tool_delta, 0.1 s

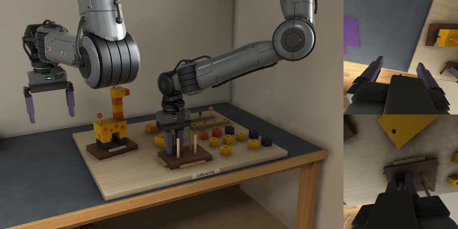R -3 469 1040, 0 100 0, 91 0 41, 25. L -336 322 954, 0 100 0, 90 0 44, 94. Base. Camera 522, -1 33 95, 100 2 0

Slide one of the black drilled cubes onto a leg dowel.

R500500500500500500514 B500500500
